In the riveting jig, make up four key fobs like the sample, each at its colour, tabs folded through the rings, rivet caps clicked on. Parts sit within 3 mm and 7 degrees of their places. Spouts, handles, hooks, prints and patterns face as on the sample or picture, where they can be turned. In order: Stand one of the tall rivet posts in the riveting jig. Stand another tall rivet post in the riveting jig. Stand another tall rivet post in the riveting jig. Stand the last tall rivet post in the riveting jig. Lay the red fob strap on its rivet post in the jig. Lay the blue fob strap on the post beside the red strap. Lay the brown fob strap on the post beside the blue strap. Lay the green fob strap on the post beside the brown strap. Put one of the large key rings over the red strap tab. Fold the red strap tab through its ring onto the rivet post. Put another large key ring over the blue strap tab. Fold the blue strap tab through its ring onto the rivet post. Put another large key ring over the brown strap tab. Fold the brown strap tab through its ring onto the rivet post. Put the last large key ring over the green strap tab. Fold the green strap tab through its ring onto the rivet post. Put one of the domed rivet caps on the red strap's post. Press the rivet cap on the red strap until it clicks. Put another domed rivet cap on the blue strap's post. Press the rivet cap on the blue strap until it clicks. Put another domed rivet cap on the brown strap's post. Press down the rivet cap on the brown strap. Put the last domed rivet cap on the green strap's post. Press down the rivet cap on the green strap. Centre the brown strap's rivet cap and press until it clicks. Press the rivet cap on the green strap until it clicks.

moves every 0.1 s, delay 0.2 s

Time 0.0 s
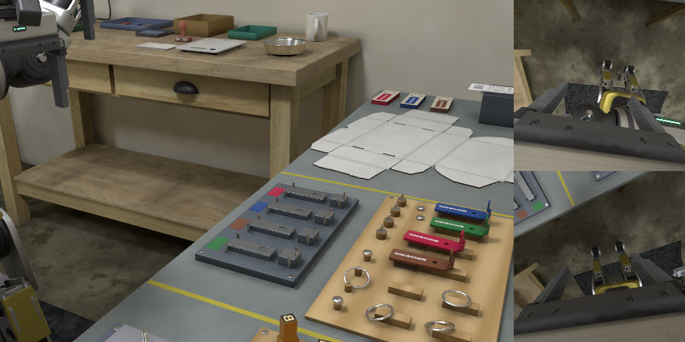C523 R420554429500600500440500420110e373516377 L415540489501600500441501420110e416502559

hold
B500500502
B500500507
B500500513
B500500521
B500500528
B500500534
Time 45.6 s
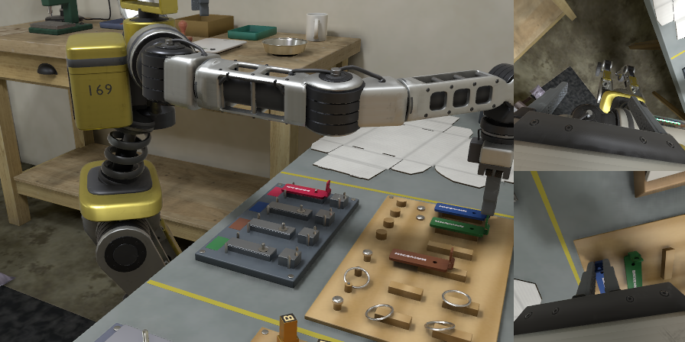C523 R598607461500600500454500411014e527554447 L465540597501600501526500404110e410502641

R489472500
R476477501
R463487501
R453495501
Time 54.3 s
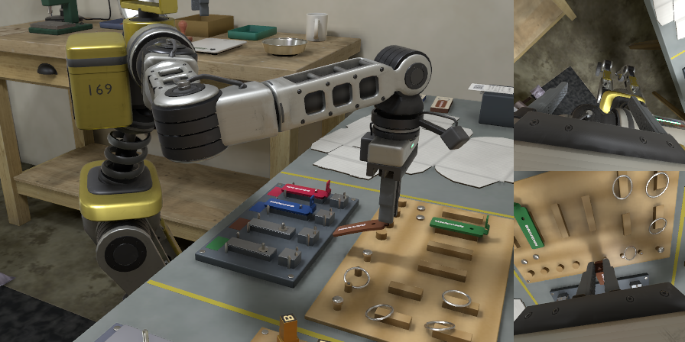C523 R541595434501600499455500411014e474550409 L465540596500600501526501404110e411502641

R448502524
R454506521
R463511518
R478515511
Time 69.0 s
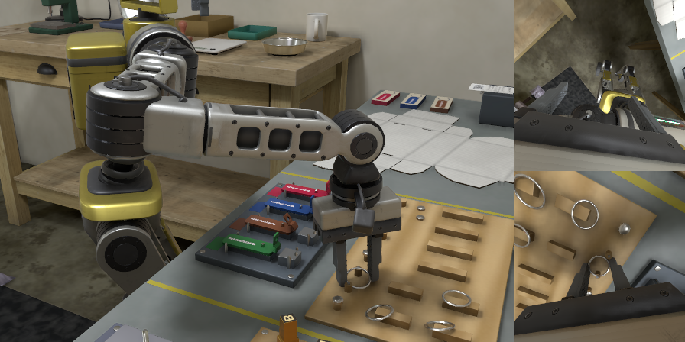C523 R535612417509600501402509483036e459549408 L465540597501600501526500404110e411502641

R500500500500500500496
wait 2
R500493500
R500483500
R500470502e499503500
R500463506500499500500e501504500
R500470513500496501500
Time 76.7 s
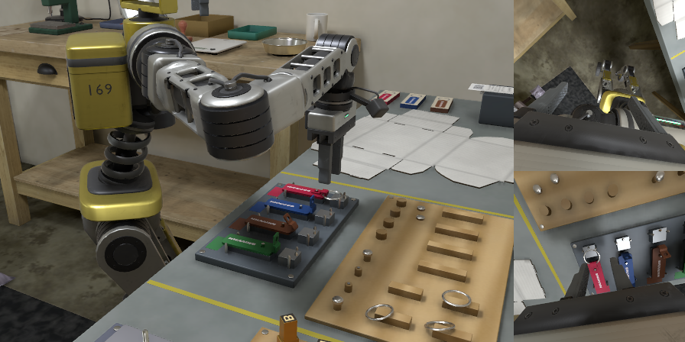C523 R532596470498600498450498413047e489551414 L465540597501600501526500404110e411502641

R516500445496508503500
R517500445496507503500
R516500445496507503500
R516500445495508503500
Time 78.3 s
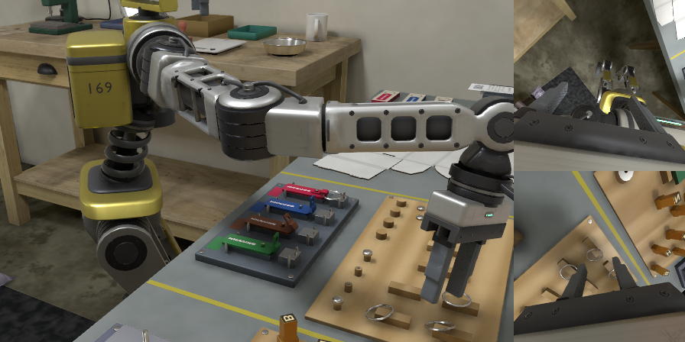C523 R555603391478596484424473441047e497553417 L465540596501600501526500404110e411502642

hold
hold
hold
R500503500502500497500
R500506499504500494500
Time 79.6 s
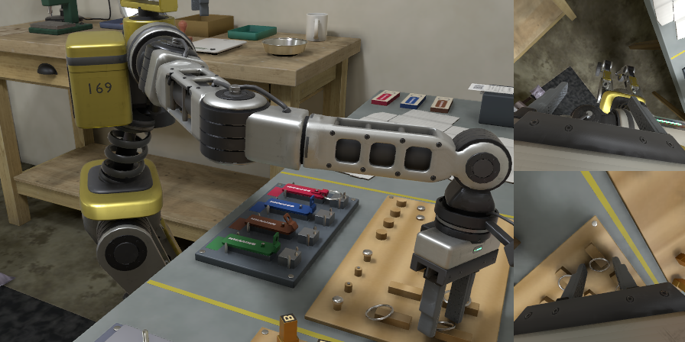C523 R556612390491599493421489440047e491553414 L465540597501600501526500404110e411502642

hold
R500500500500500500485
hold
hold
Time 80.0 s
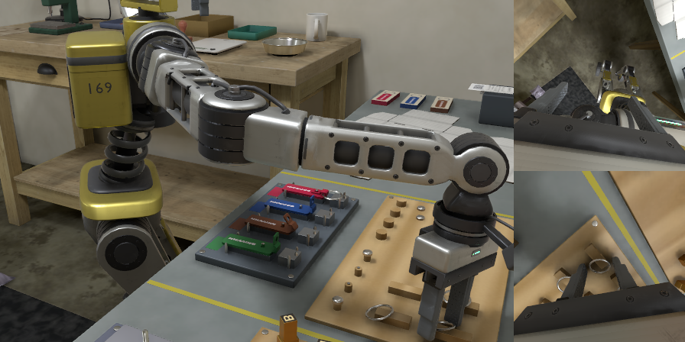C523 R555612390492599493421489440037e491553414 L465540597501600501526500404110e411502642

hold
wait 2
R500493500
R500484500
R499472502
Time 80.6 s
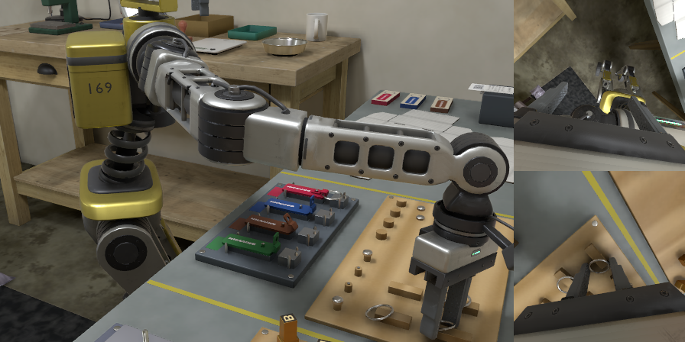C523 R555611390492599493421489440036e491553414 L465540596501600501526500404110e411502642

R498465506
R493469517501497500500
R488480529501494500500
R482491540502492499500e474498491
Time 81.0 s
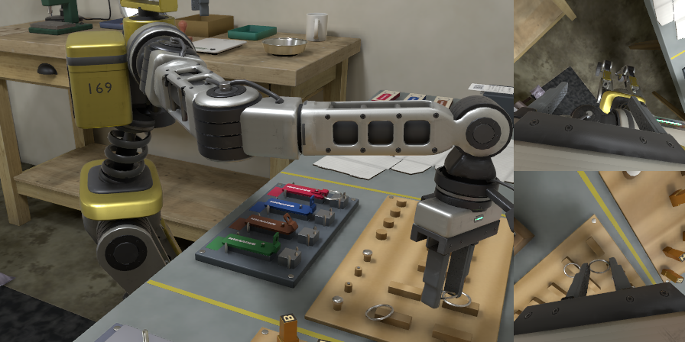C523 R554599393492599493422489438036e489551413 L465540597501600501526501404110e411502642

R479498547502492499500e472499491
R477500551502492499500e474498493
R478500552503491499500e479498495
R478501552503491499500e483500496
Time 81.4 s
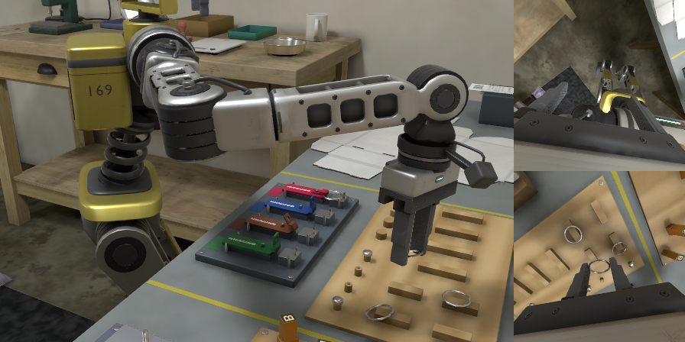C523 R546596412495600493430492430036e477550410 L465540596500600501526501404110e411502641

R478501552503491499500
R477501552503491499500
R477501552503491499500
R478501552502492499500
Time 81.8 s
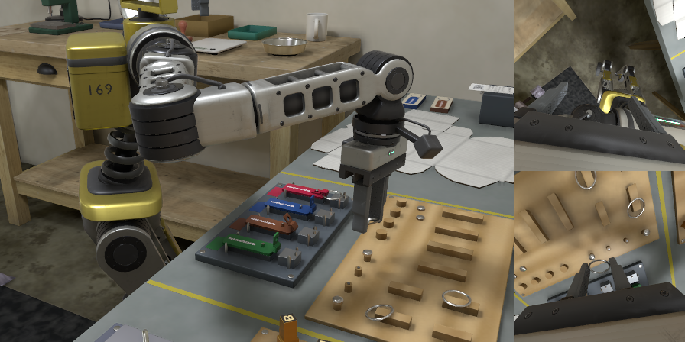C523 R536596434498600496440495420036e471550409 L465540597500600501526501404110e411502641

R478501551502492499500
R480501547503492500500
R483501541503493500500
R489504528502495500500
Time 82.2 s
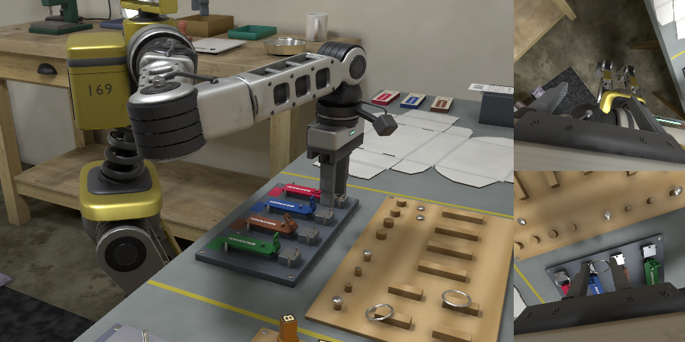C523 R527596455500600498449498414036e473550409 L465540597501600501526501404110e411502641

R494506515
R497505506501499500500
hold
hold
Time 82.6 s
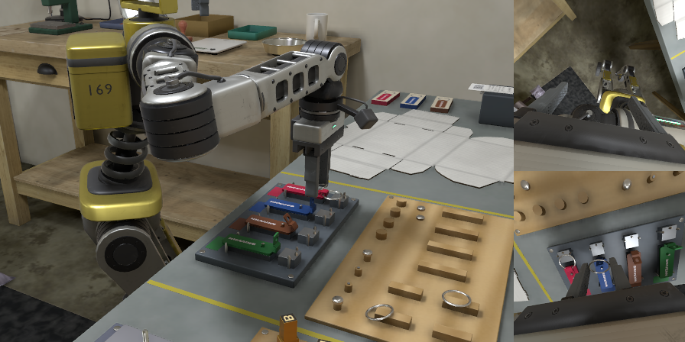C523 R524598463500600500454500411036e475550410 L465540597501600501526501404110e411502641

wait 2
R501502499
R501504500
R500508500
R500510500
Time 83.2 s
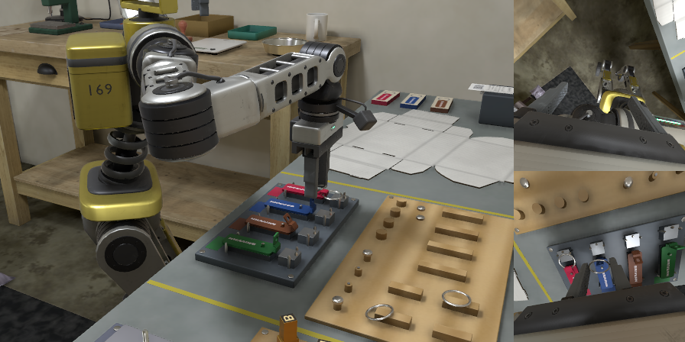C523 R524598463500600500454500411036e475550409 L465540597501600501526500404110e411502641

R500511500
R500512500
R501512500
R501511499
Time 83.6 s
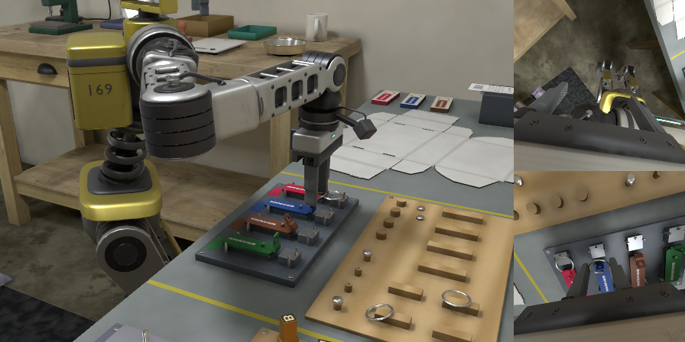C523 R524603463500600500454500411036e475550409 L465540597501600501526500404110e411502641

R502509499499500500500
R502507499
R502505499
R501504499
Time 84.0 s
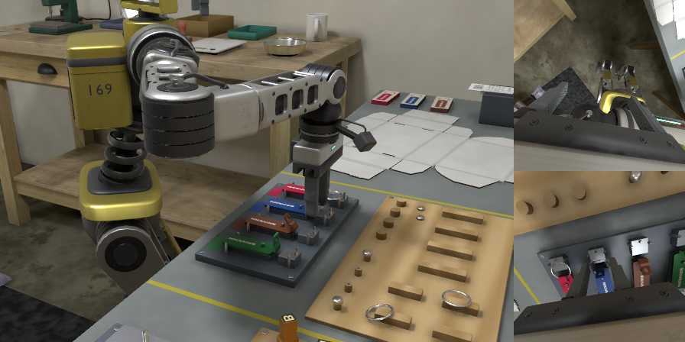C523 R525607462500600499454500411036e476550410 L465540596501600501526500404110e411502641

hold
R500501500500500500510
R500501500500500500509
hold
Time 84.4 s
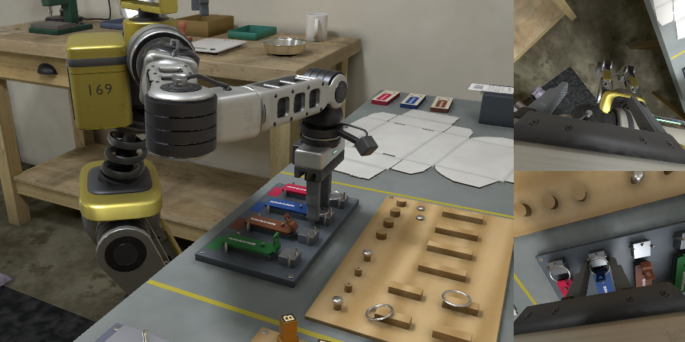C523 R525608462500600499454500411038e476550410 L465540597501600501526500404110e411502641

hold
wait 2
R501493499
R502486499500500500461
R502484499
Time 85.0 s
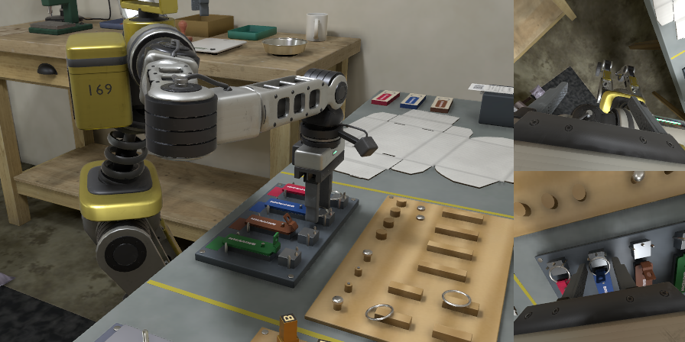C523 R525608462500600499454499411045e476550410 L465540597501600501526500404110e411502641

R501487500
R499493501
R498499501
R496502502
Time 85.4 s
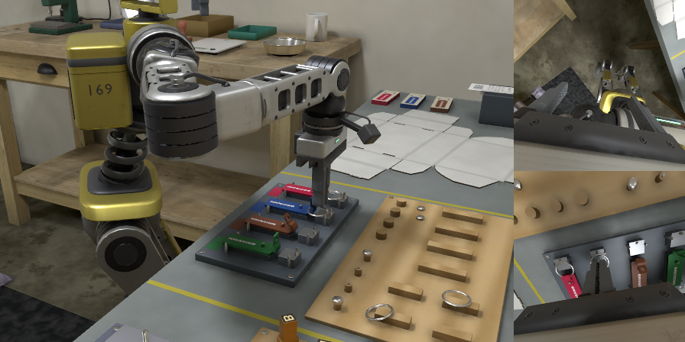C523 R526602462500600500454500411003e476550410 L465540597501600501526500404110e411502641

R495503502
R494504503
R494504503
R495505503
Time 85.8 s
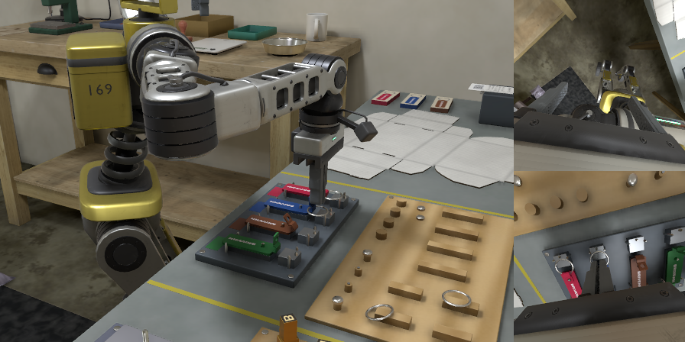C523 R524603463500600499454500411003e475549410 L465540597501600501526500404110e411502641

R496505502
R497504502
R497504501
R498503501
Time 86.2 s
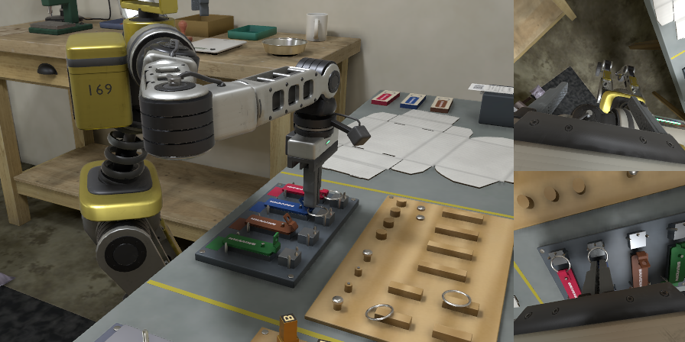C523 R522605464500600499454500411003e474549409 L465540597501600501526500404110e411502641

R499502501
hold
hold
R500496500
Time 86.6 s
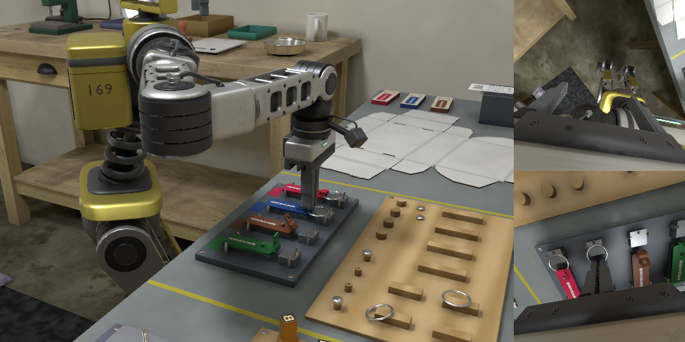C523 R521606464500600499454500411003e474549409 L465540597501600501526500404110e411502641

R500488499e500504499
R504479494
R510476487
R518483475
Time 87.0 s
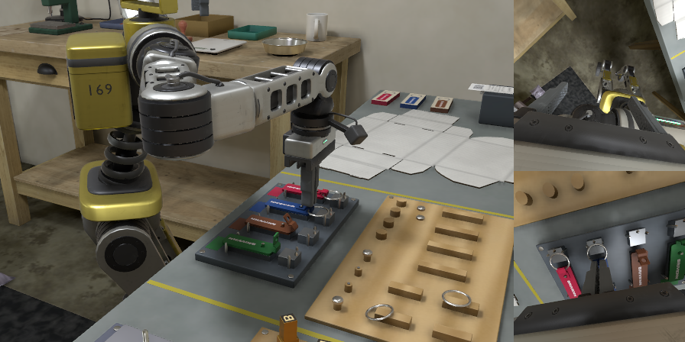C523 R521602464500600499454500411003e474550409 L465540597501600501526500404110e411503641

R525492465500500500540
R529498460500500500540
R530500458500500500538
R531500458
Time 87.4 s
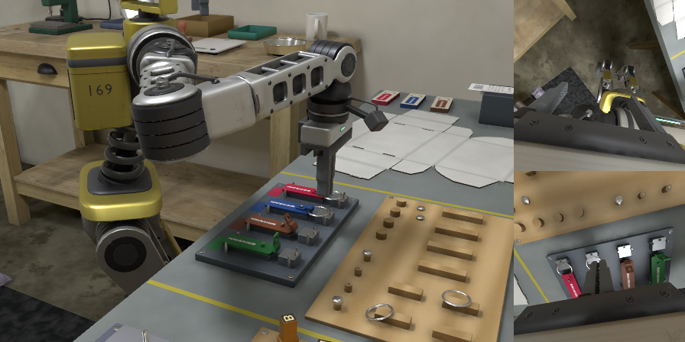C523 R530596452500600500454500411025e472550409 L465540597501600501526500404110e411503641

R531500458
R531500457
R531500457
R531501457
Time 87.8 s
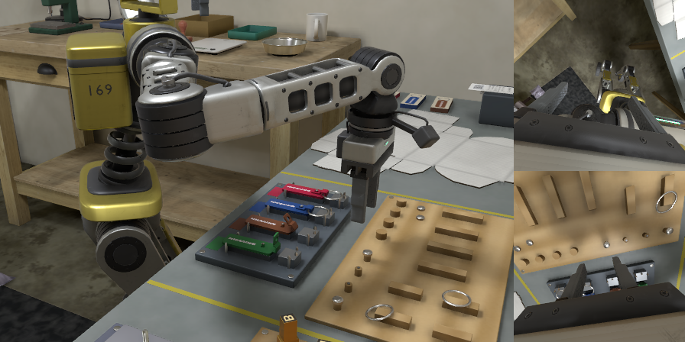C523 R543596434500600500454500411048e476550410 L465540597501600501526500404110e411503641

R531501458
R531500459
R530502461
R524510468
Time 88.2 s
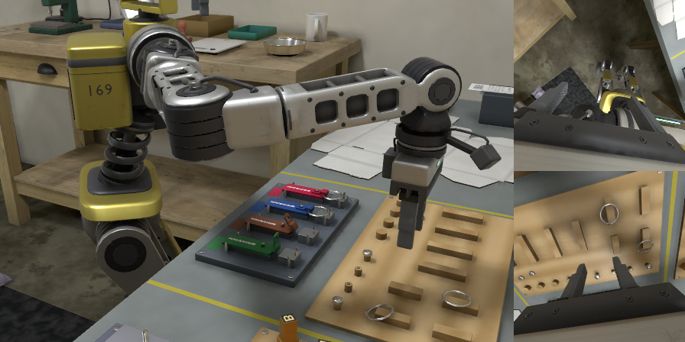C523 R556596416499600500454500411048e486551412 L465540596501600501526500404110e411503641

R517518477
R510520487
R505517495
R502509500
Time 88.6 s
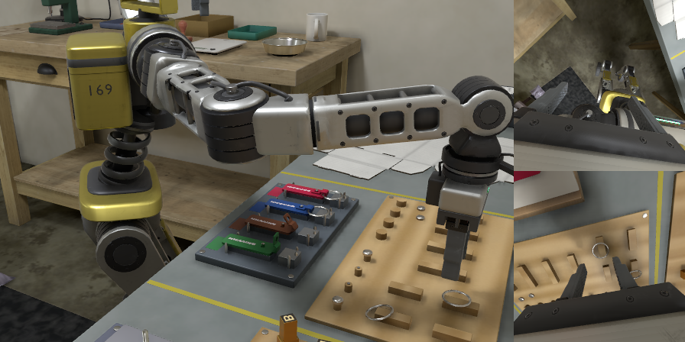C523 R564600404500600500454500411048e493553415 L465540597501600501526500404110e411503641

R500503501
hold
hold
hold
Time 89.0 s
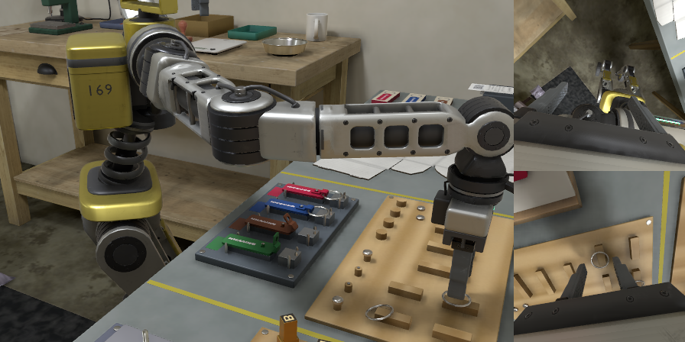C523 R565605403500600500454500411048e494554416 L465540597501600501526500404110e411503641

R500505500
R500510500
R500514500
R500514500
R500510500
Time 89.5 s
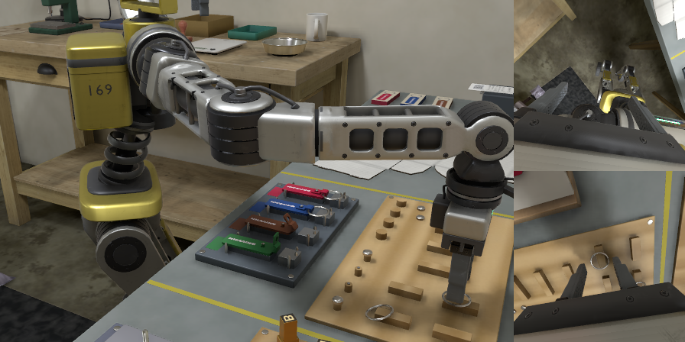C523 R565608403500600500454500411048e494554416 L465540597501600501526500404110e411502641

R500505500
hold
hold
R500500500500500500484
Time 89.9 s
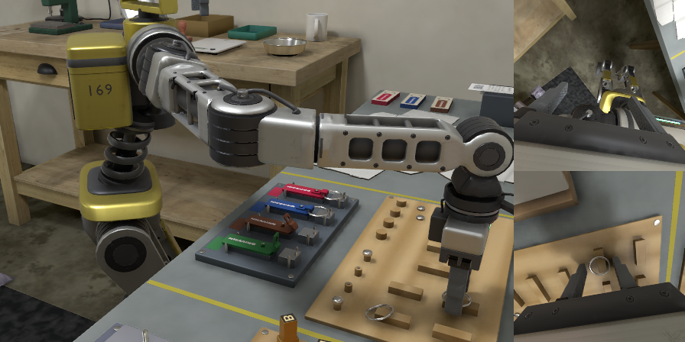C523 R565611403500600500454500411048e494555416 L465540597501600501526500404110e411502641

hold
hold
hold
hold
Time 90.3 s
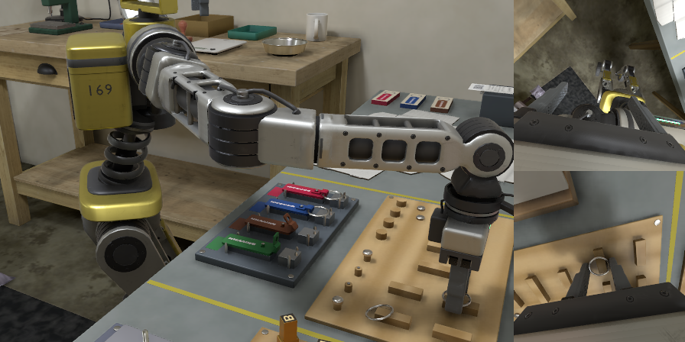C523 R565611403500600500454500411036e494555416 L465540597501600501526500404110e411502641

hold
R500493500
R500484500
R498472502
R493465505
R483471514
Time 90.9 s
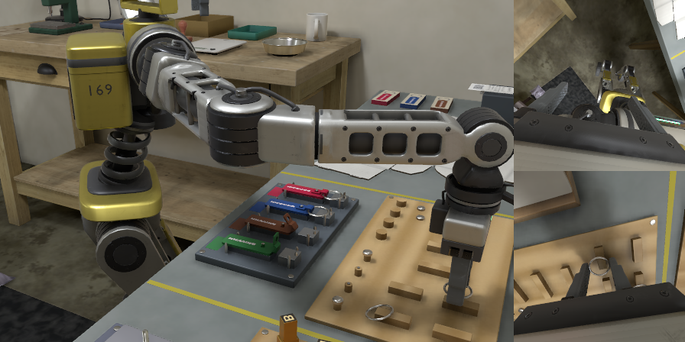C523 R565605403500600500454500411036e494554416 L465540596501600501526500404110e411502641

R472483523
R464494531
R459499535501500500500e460495489 Le500500501
R457501537
